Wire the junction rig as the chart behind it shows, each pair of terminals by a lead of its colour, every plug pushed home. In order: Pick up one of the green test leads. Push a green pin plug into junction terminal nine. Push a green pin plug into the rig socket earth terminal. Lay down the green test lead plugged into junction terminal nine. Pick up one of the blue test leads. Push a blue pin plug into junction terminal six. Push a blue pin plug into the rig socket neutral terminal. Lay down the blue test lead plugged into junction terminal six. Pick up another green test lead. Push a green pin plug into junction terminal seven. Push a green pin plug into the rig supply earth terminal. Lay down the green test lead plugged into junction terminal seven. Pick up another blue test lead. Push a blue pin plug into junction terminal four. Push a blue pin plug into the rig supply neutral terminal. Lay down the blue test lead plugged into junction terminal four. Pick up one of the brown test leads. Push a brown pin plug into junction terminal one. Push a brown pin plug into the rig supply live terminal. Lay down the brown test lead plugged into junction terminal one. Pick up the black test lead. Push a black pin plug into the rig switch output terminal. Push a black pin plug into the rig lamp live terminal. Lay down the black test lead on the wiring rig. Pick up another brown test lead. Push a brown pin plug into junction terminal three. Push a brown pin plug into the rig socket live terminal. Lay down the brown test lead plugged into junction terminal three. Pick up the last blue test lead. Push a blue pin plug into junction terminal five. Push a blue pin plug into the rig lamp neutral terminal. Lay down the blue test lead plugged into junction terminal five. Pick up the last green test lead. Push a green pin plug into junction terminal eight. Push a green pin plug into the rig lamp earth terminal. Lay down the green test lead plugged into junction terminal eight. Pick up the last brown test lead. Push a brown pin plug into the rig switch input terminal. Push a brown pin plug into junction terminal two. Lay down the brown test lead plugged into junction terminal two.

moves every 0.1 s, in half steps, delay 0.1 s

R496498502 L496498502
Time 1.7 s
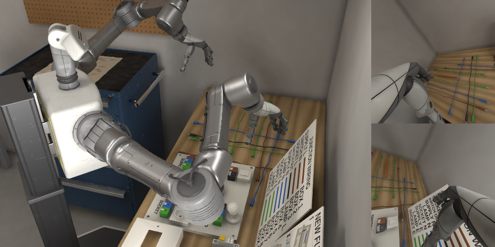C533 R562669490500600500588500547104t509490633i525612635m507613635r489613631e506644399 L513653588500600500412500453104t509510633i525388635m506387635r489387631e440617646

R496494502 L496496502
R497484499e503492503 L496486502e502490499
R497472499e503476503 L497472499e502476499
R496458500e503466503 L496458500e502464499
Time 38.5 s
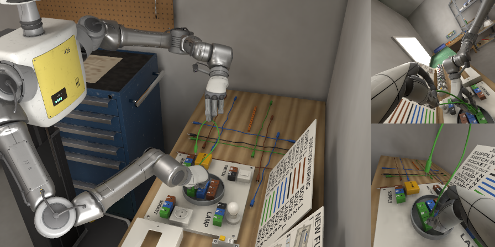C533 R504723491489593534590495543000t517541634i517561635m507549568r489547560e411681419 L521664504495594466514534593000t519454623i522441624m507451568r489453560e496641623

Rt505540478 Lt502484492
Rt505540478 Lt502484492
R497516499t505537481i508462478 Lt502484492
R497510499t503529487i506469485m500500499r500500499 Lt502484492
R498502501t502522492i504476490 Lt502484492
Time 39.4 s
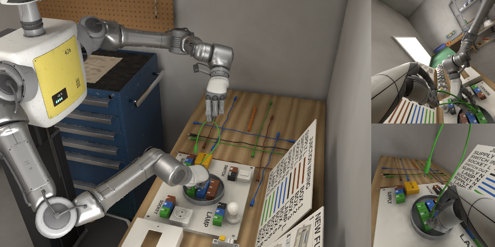C533 R505722491488594533590496543000t517539635i517561636m507549567r489547559e412680419 L522664504495594466514534593000t519454623i522441624m507451568r489453560e496641623

Rt501509498i501492498m500500501r500500501 L496498500t502484492
Rt501508498i501493498m500499502r500499502 Lt502484492
Rt501508498i501494498m500499503r500499503 Lt502484492
Rt501507498m500499503r500499503 Lt502484492
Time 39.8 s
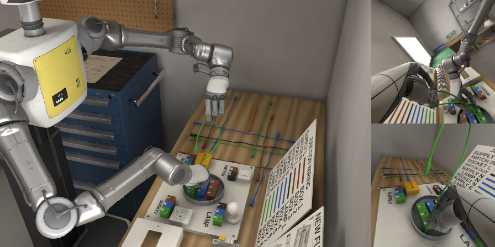C533 R505722491488594533590497543001t516538635i517562636m507548568r489546561e412680419 L521664504495594466514534593000t519454623i522441624m507451568r489453560e496641623

Ri501495498m500500503r500499502 Lt502484492
Rr500499502 Lt502484492
Rm500500502 Lt502484492
R500494500t501506498r500500502 Lt502484492
Rm500500502r500500501 Lt502484492
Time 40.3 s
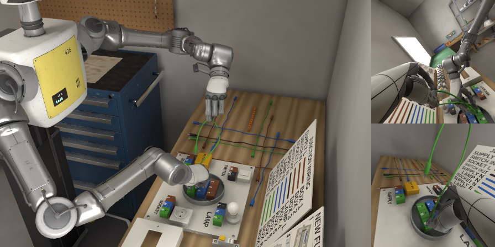C533 R505722491488594533590496543001t516538635i517562636m507548572r489545564e412680419 L521664504495594466514534593000t519454623i522441624m507451568r489453560e496641623

Ri500496499 Lt502484492
Lt502484492
Lt502484492
R497496499t500503499i500498499 Lt502484492
R497494499t500499500i500500499 Lt502484492
R500488496i500501500 Lt502484492
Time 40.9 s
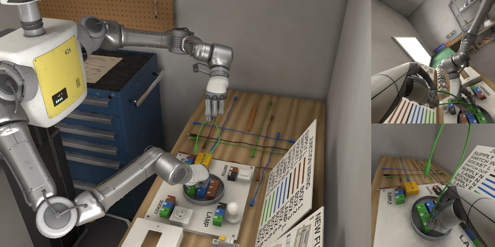C533 R505722491488594533590496543002t516537635i517562636m507548574r489545565e412680419 L521664504495594466514534593000t519454623i522441624m507451568r489453560e496641623

R502480490t500499500 Lt502484492
R505462481t500499500i500501500 L496498495t502484492
R507440471501504502500t500498500i500503500m500500501r500500501 L495498487t502484492
R507422465501506502500t499496500i499506500m500500502r500499503 L491498473t502484492
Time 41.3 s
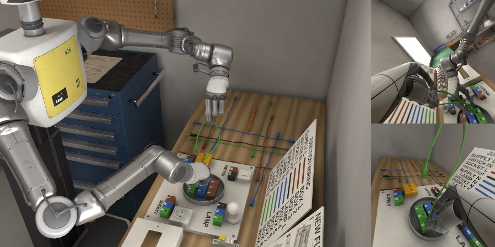C533 R506716489488594533590496543004t516535635i517562635m507548574r489545565e413676416 L521664504495594466514534593000t519454623i522441624m507451568r489453560e497641623

R504414459499508503500t499494499i499509500m500500502r500499504 L485498459t502484492
R497418451499510503500t499496499m500500502r500499504 L479498441t502484492
R489428439499512503500m500500502 L478496427t502484492
R484446431499512503500m499500502r500500502 L475498421t502484492
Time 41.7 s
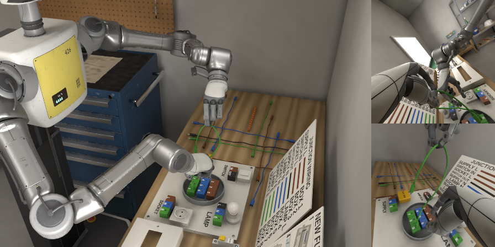C533 R507699479489593534593498537013t515530634i516571635m507548577r489544570e413668408 L519664494494594467514534593000t519454623i522441624m507451568r489453560e500642613

R482460432499512503500m499500502r500500501 L473496422t502484492
R484474446499508503500 L476498434t502484492
R490484465501506502500m500499501 L483498449t502484492
R493492483m500499501 L488498466t502484492
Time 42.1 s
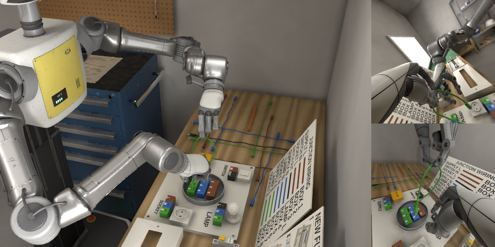C533 R504692467490593534595499530014t515529634i516572635m506548579r489544571e407663402 L514664479495594467514533593000t519454623i522441624m507451568r489453560e502644601

L491498480t502484492
Rm500500501 L495498489t502484492
Lt502484492
L498498501t502484492
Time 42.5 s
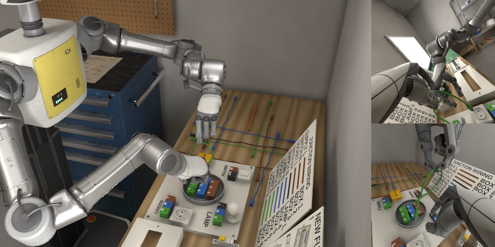C533 R504691465490593535596500529014t515529634i516572635m507547580r489544571e407663401 L513664474495594467514534593000t519454623i522441624m507451568r489453560e502644598

Lt502484492
Lt502484492
Lt502484492
Lt502484492
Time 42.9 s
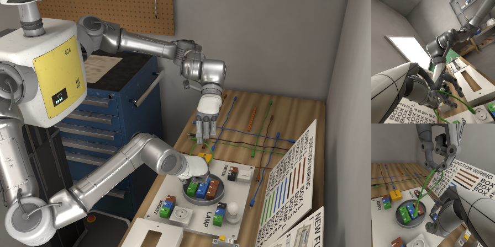C533 R504691465490593535596500529014t515529634i516572635m507547580r489544571e407663401 L513664474495594466514534593000t519454623i522441624m507451568r489453560e502644598

R499500503 L497498503t502484492
Lt502484492
L499498503t502484492
Lt502484492
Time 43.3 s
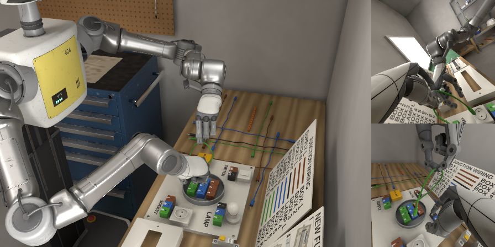C533 R504692465490593535596500529014t515529634i516572635m507547580r489544571e407663402 L513664475495594466514534593000t519454623i522441624m507451568r489453560e502644598

Lt502484492
Lt502484492
R498500505t500497500i500502500 Lt502484492
R496500517501500506500t499495500i500504500 Lt502484492
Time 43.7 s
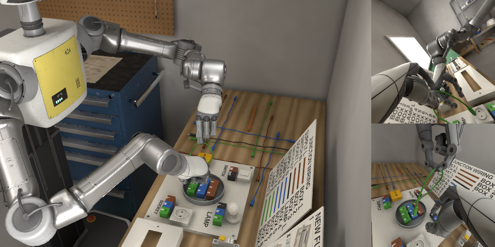C533 R504692465490593535596500529015t515529634i517573635m507547580r489544571e407663402 L513664475495594466514534593000t519454623i522441624m507451568r489453560e502644598

R493500534502500510500 Lt502484492
R490500548503500512500 Lt502484492
R487502556502500510500 Lt502484492
R488500544501500506500 Lt502484492
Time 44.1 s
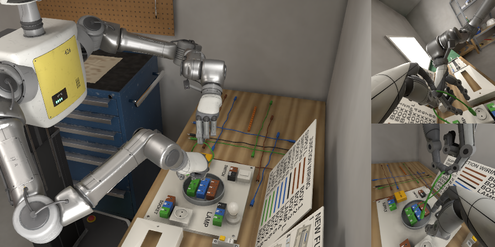C533 R502692474483592536596507529020t514525634i517576636m507547580r489544571e411664405 L513664475495594467514534593000t519454623i522441624m507451568r489453560e502644598

R490498528 Lt502484492
Lt502484492
Lt502484492
Lt502484492
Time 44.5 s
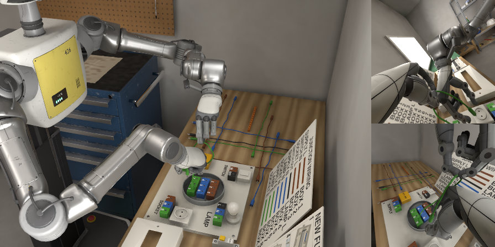C533 R501692478482592536596507529020t514525634i517576636m507547580r489544571e412665406 L513664475495594466514534593000t519454623i522441624m507451568r489453560e502644598

Lt502484492
R499498503t500502500i499498500 Lt502484492
Rt501505500i500495500 Lt502484492
Ri500495500 Lt502484492
Rt501504500i500494500 Lt502484492
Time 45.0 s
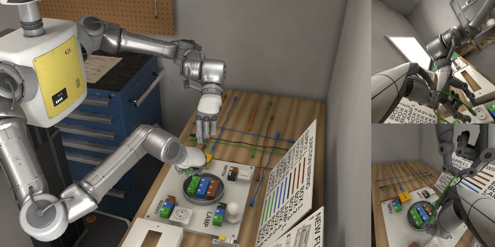C533 R501692478482591536596507529015t515529634i517572636m507547580r489544571e412665406 L513664475495594466514534593000t519454623i522441624m507451568r489453560e502644598

Rt500503501i500495500 Lt502484492
Rt500503501i500494500 Lt502484492
Rt501504500i501494500 Lt502484492
Rt501506500i501494500 Lt502484492
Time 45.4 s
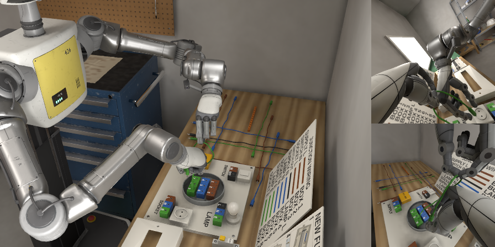C533 R501692478482591536596507529007t516532635i517565636m507547580r489544571e412665406 L513664475495594466514534593000t519454623i522441624m507451568r489453560e502644598

Rt501506500i501494500 Lt502484492
Rt501505500i500494500 Lt502484492
Rt500502499i500497499 Lt502484492
Rt502516494i503483493m500500498r500500499 Lt502484492
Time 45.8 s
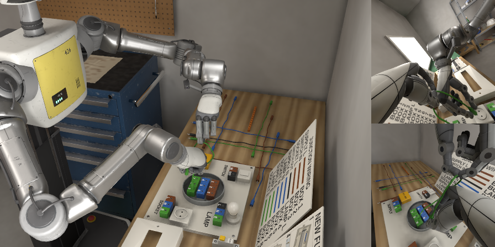C533 R501692478482591536596507529002t516536635i517561636m507547580r489544571e412665406 L513664475495594466514534593000t519454623i522441624m507451568r489453560e502644598

Rt504530487i506471485m500500496r500500497 Lt502484492
Rt505539481i508464479 Lt502484492
Rt505538481i507465479m500500497r500500497 Lt502484492
Rt505538481m500500497r500500497 Lt502484492
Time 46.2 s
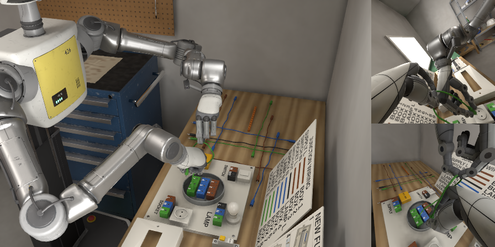C533 R501692478482591536596507529000t517538634i518559635m507547576r489544568e412665406 L513664475495594466514534593000t519454623i522441624m507451568r489453560e502644598

Rt505537481m500500497r500500497 Lt502484492
Rt504537482i507464479m500500497r500501497 Lt502484492
Rt504537482m500500497r500501497 Lt502484492
R496498500t504537482m500500497r500501497 L494500502t502484492
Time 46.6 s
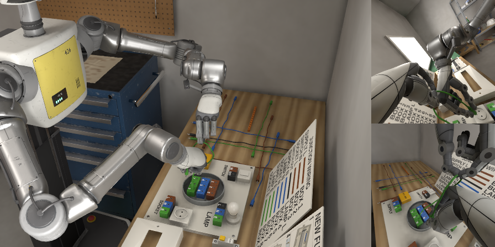C533 R501692478482591536596507529000t517539634i518559635m507547573r489545564e412665406 L513664475495594466514534593000t519454623i522441624m507451568r489453560e502644598

R484498494t504537482m500500497r500501497 L482506503t502484492
R468498485499500498500t504537482m500500497 L467512505t502484492
R451496477498500494500t504537482m500501497r500501498 L449522507t502484492
R439494469497500493500t504537482r500501499 L436528508t502484492
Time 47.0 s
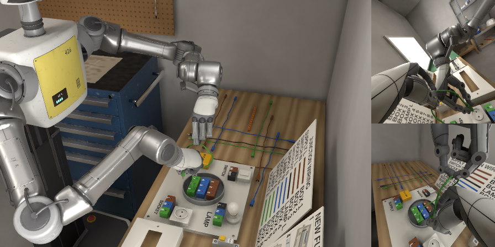C533 R495692475484592535596506529000t517538634i518559635m507548569r489546561e406665403 L508666476495594466514534593000t519454623i522441624m507451568r489453560e501647600

R436498466497502493500t504537482 L430536508t502484492
R439510469499500494500t504537482 L434544509t502484492
R451530477499500494500t504537482 L448564516t502484492
R465550484498500494500t504537482 L462584523t502484492
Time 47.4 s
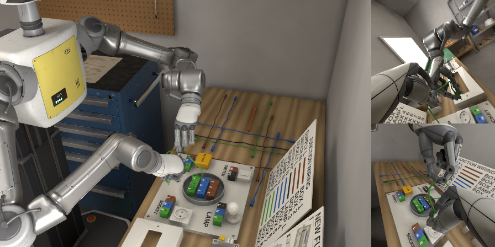C533 R483695468489593534596501528000t517538634i518559635m507549568r489546560e391667398 L495676477495594466514534593000t519454623i522441624m507451568r489453560e497656603

R482564494496500495500t504537482 L479596528t502484492
R494566501498500496500t504537482 L490594528t502484492
R499560503498500496500t504537482 L498578520t502484492
R498552501498500496500t504537482 L498558510t502484492
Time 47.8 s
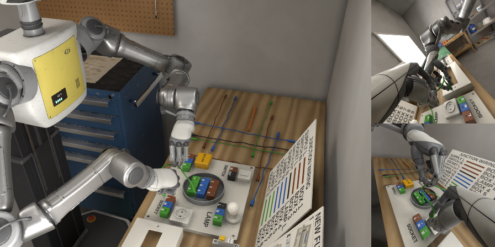C533 R482708467492594533596498528000t517539634i518559635m507549568r489546560e385673400 L492695482495594466514534593000t519454623i522441624m507451568r489453560e490666609

R498536501t504537482 L498536501t502484492
R498522501t504537482 L497520499t502484492
Rt504537482 L498508501t502484492
Rt505537482 Lt502484492
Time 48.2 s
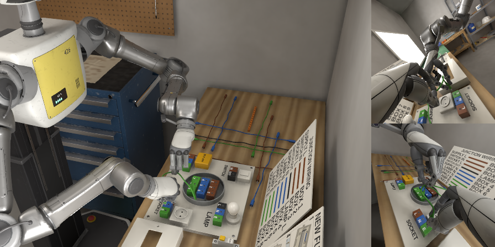C533 R481714467493594533596498528000t517538634i518559635m507549568r489546560e383676402 L492701482495594466514534593000t519454623i522442624m507451568r489453560e488669609

Rt505537482 Lt502484492
Rt505537482 Lt502484492
R498500501t505537482 Lt502484492
R499508503499500498500t505537482 Lt502484492
R499516503t505537482 Lt502484492
R499520503t505537482 Lt502484492
